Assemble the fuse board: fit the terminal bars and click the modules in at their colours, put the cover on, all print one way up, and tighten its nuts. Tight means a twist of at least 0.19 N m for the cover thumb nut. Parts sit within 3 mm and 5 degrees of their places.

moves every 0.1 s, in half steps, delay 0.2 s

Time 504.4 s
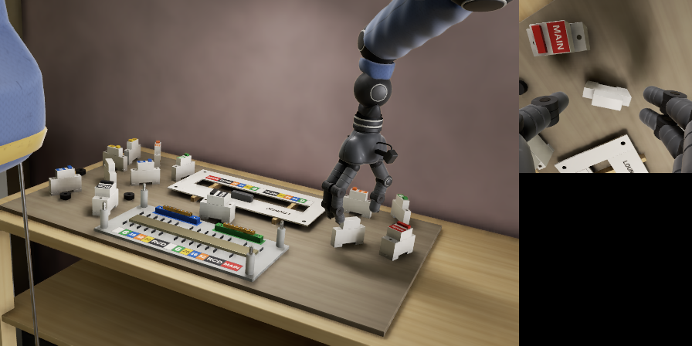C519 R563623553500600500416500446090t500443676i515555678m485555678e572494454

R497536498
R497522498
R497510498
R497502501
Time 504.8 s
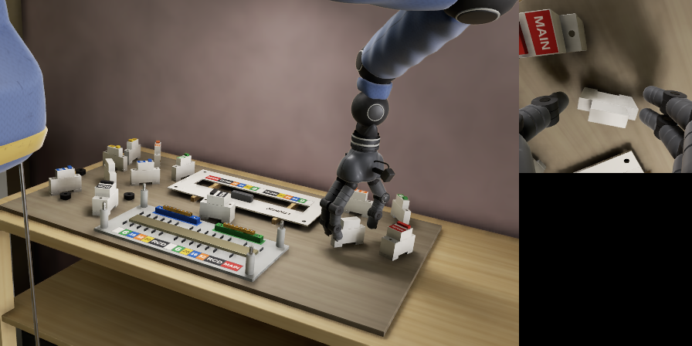C519 R563634553500600500416499446090t500443676i515555678m485555678e571498456

hold
hold
hold
hold
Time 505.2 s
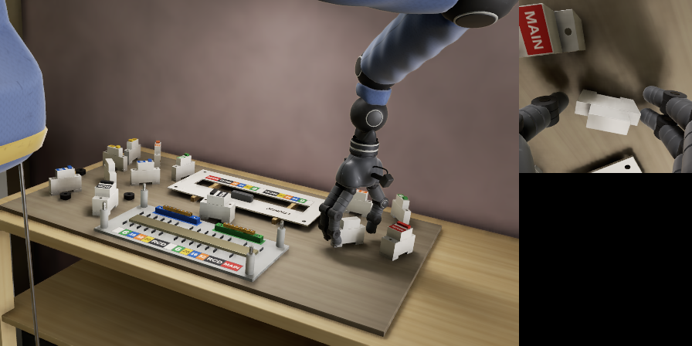C519 R563636553500600500416500446090t500443676i515555678m485555678e571499457

R497496498
hold
R499494497
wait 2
R496498499
Rt500515500m500489499
Rt500519502m500484501
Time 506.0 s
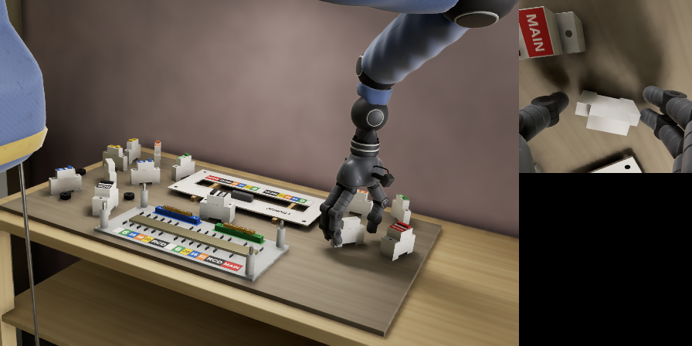C519 R564635553500600500416500446090t500443676i515555678m485555678e571499456

Rt500521500m500480498
Rt500521499m500480497
Rt500524496
Rm500478497
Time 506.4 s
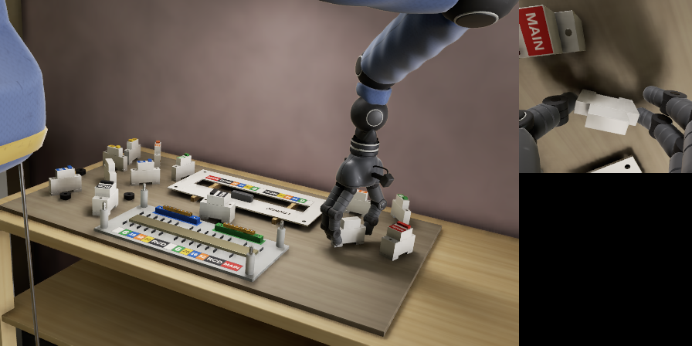C519 R563635553500600500416500446073t500456678i515555678m485548679e571499456

Rt500520497m500476497
Rt500518497m500474497
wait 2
R498494499
R498490499
R496482499
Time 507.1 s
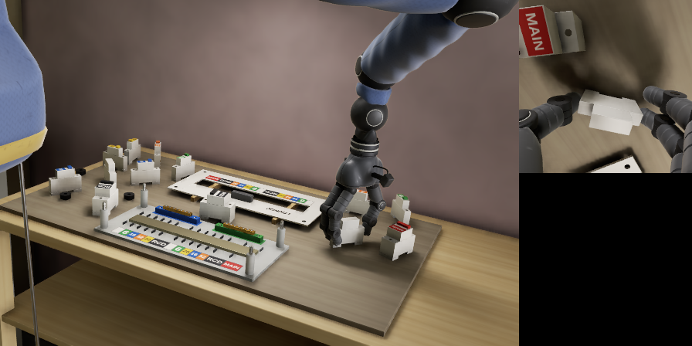C519 R563635553500600500416500446071t500460678i515555678m485551679e571499456

R493472500
R483456501500498500500e501482498
R466444501500494500500e501478498
R437442504500490500500e500482500
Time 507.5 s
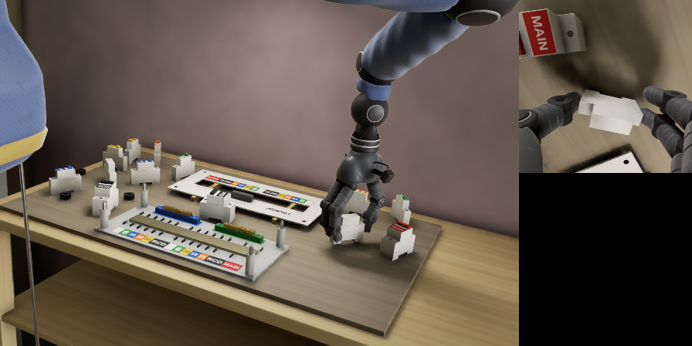C519 R563632553500600500416500446071t500460678i515555678m485552679e571498455

R410450505500486500500e499486516
R396460508500482500500
R389474508499482502500
R386490508497482501500
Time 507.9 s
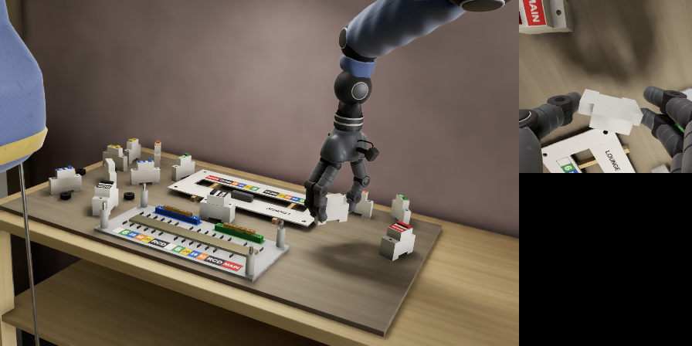C519 R550621553500600501420500440071t500460678i515555678m485552679e572493455

R386496508499482502500e491500557
R386496508499480502500
R387496507500480500500
R385496507500482500500
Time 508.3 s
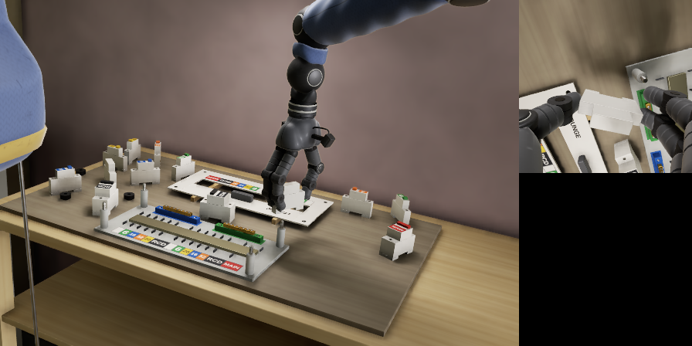C519 R526618556500600500429500429071t500460678i515555678m485552679e570492465

R387498507499482502500e479504570
R386498508499480502500e476502575
R386498508499480502500e473506576
R387498507499482502500e467514579
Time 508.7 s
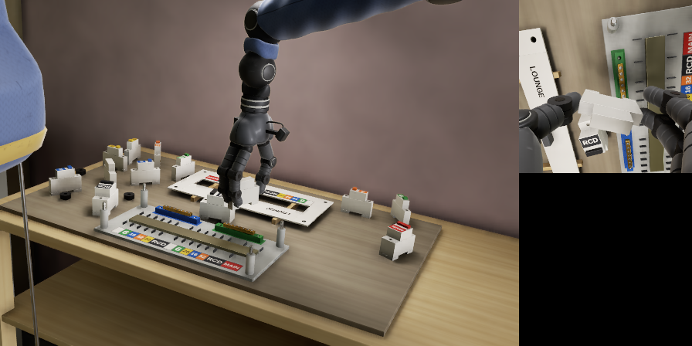C519 R501618557500600500440500420071t500460678i515555678m485552679e566493481

R386496508502482501500e463508581
R386498508500482500500
R386498508499480502500e448494593
R389506508499480502500e440480597
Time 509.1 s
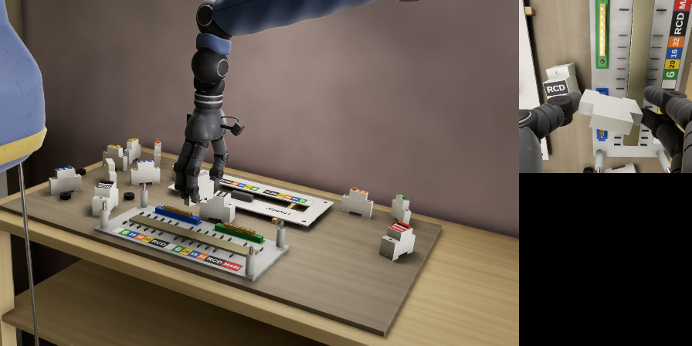C519 R477618559500600500453500412071t500460678i515555678m485552679e558494501

R395516507502482501500e438494589
R416530504502486501500e451524563
R443536503499492502500
R471532500499496502500
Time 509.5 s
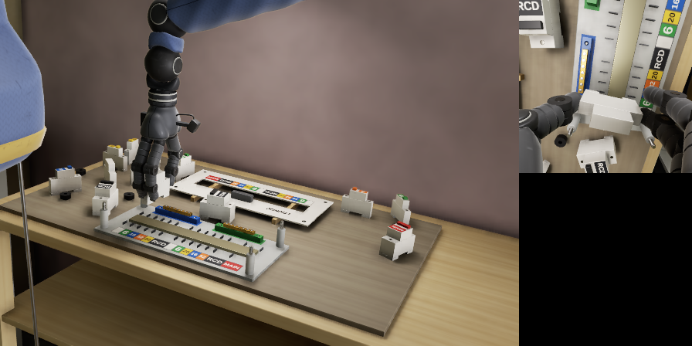C519 R453620561500600500466500406071t500460678i515555678m485552679e544492524

R489526498
R497510498
hold
hold
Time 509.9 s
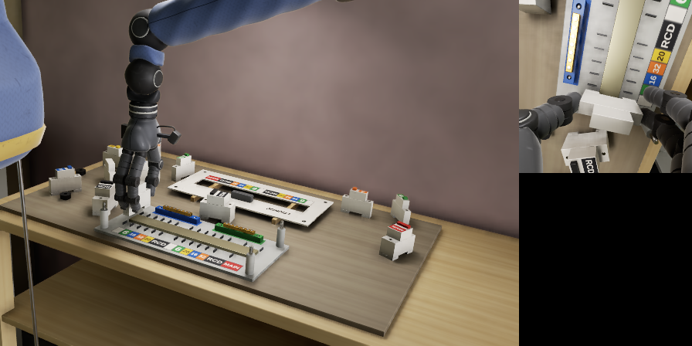C519 R445628562500600499470499405071t500460678i515555678m485552679e538499530

hold
hold
hold
R499498502
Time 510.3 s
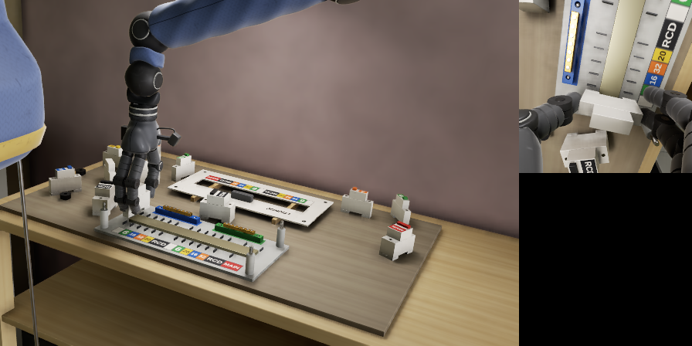C519 R445628562499600500470499405071t500460678i515555678m485552679e538499530

hold
hold
R497498498501500498500
hold
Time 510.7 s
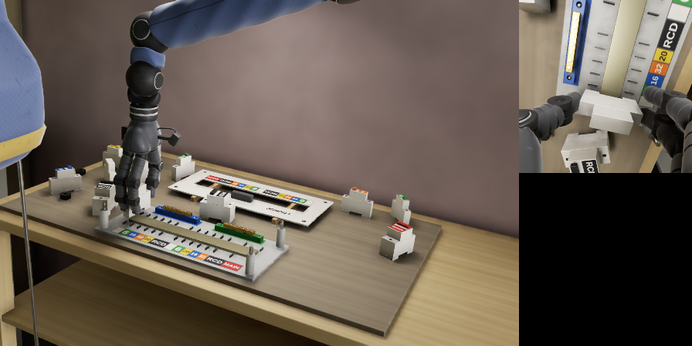C519 R445628562499600500470499405071t500460678i515555678m485552679e538499530

R498500499
R498510499502498501500
R499518497
R499518497502498501500
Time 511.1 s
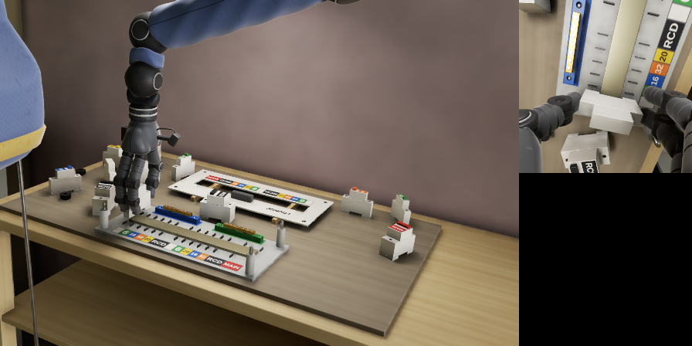C519 R445629562500600500470500404071t500460678i515555678m485552679e538499530

R498512499
R498510499
R498510499
R498512499
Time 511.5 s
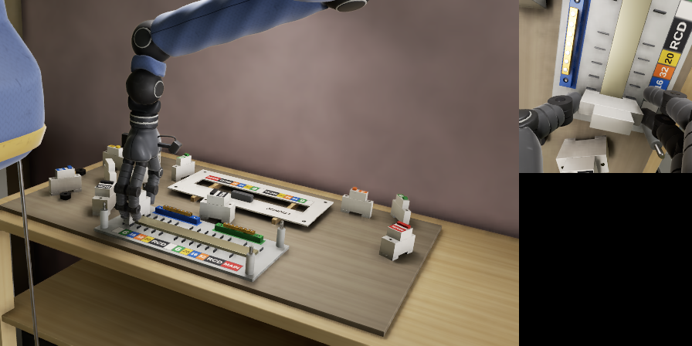C519 R445632562499600501472500404071t500461678i515555678m485552679e539502529

R498512499
R498510499
hold
hold
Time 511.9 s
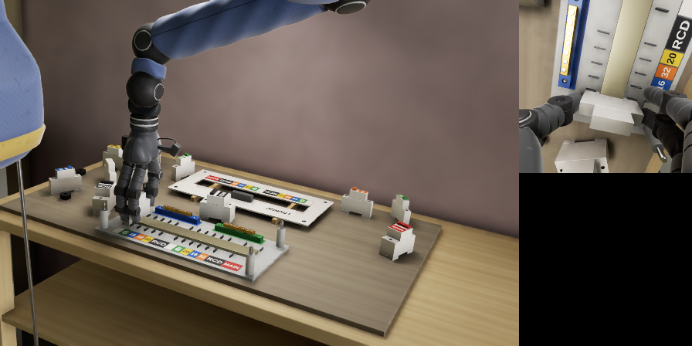C519 R445634562498600501472500404070t500461678i515555678m485552679e539503529

R498504499t500508499m500486500
R498500499t500499500m500499500
R498498499t500498500i500502500m500501500
R497496498t500497500i500503500m500502500
R496488495t500496500i500505500m500503500
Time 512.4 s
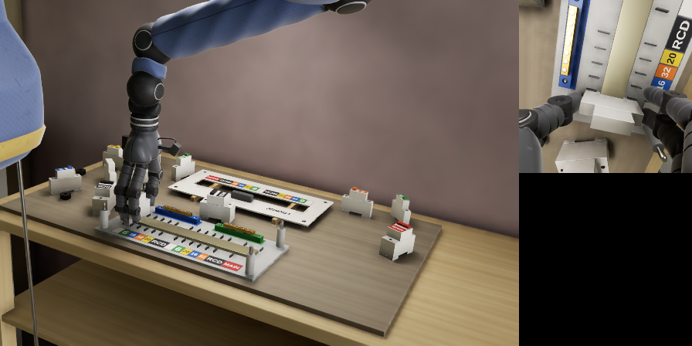C519 R445634562498600501472500404072t500460678i515555678m485554679e539503529

R496482492i500502500
Ri500498500m500501500
R497494498m500498500
hold
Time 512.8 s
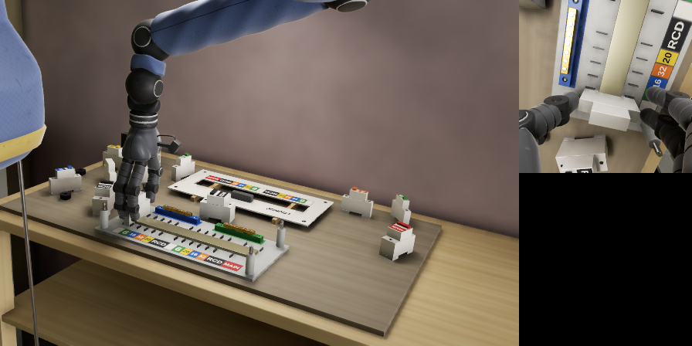C519 R445631561499600501472501404080t500456678i515559678m485557679e539502529

hold
Ri500499500
R497494498
R497484498
R499466502500504500500e505476496
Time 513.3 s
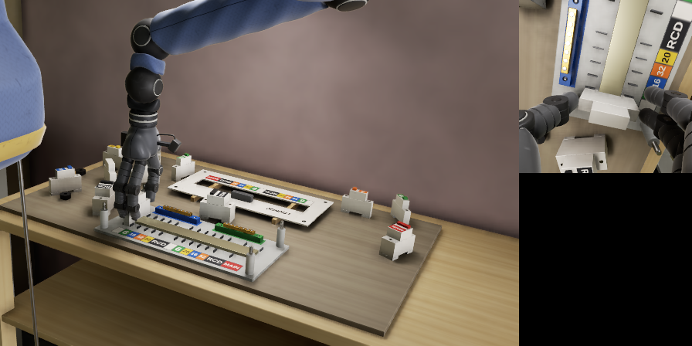C519 R445631561499600501472501404078t500455678i515557678m485555679e539502529

R498448506500510500500e508462496
R500444522500528500500t500493500e501464498
R503452545500554500500t500490499m500500499
R506470559498570499500t500490498
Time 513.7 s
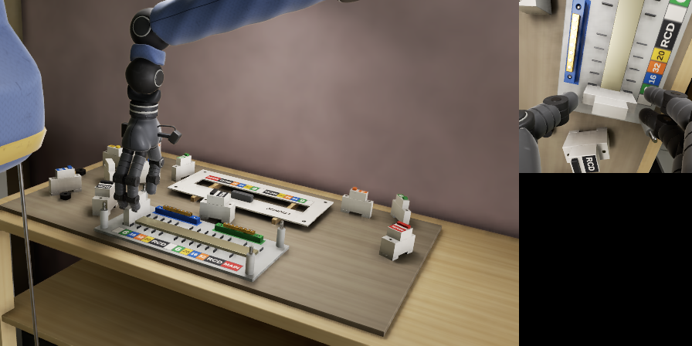C519 R445625562499600501468501405078t500455678i515556678m485555679e539497529

R507486562498576499500
R507496562500578500500t500497499m500501500e491506511
R507498565501580498500e488504514
R507498562501580498500t500499500e479480524
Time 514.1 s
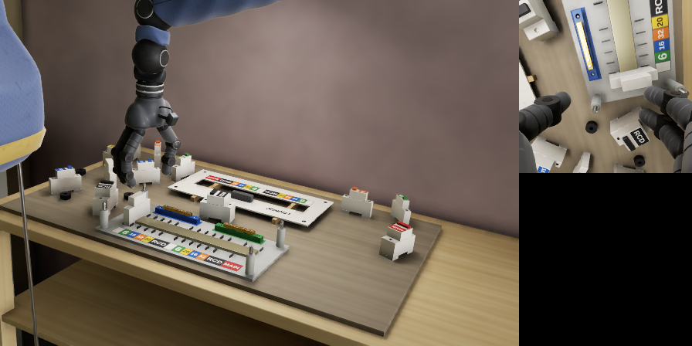C519 R447618574500600501427500432088t500445677i515556678m485555678e538494531

R507498562500578500500e480480523
R507494565500578500500e484500516
R508498563501580498500e486520514
R508498563503580499500e486522514
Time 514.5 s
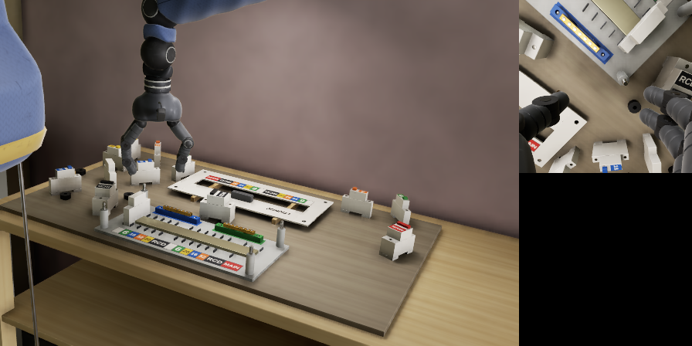C519 R449618588500600500401500486090t500444677i515556678m485555678e533491536

R508498563502578501500
R507496565500580500500e472486527
R507498562501580498500
R505494564503578499500
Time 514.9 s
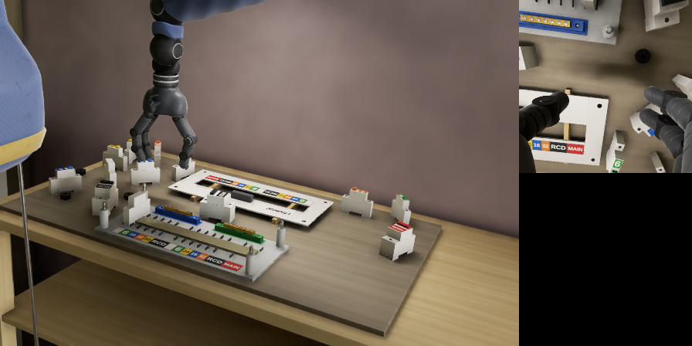C519 R451618601500600500408500539090t500443677i515556678m485555678e530495539

R508500560503578499500e478520519
R509498562501580498500e469496525
R508496563501580498500e467492528
R507498562503578499500e465490527
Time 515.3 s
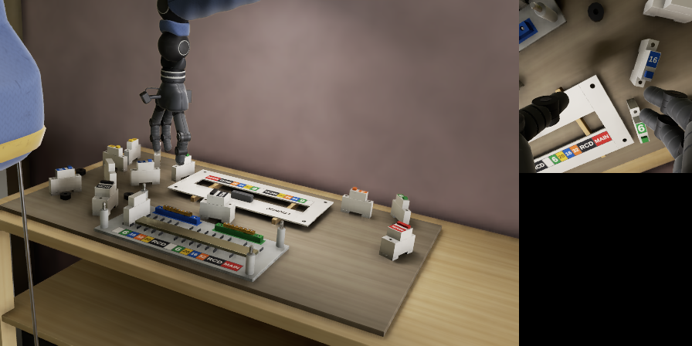C519 R454618617500600500454500589090t500443677i515556678m485555678e524495544

R505494561503574499500
R507494555503568499500e470506523
R507508540500558500500e473518518
R503506531503540499500
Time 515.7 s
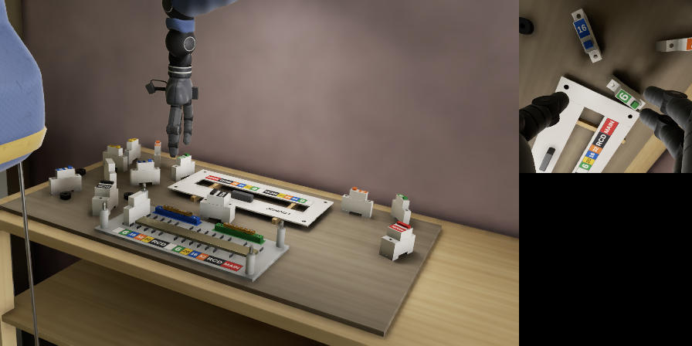C519 R456617632500600500512500599090t500443677i515556678m485555678e516492551

R500514514503522499500
R498510506
R497502501500502500500
R497498498
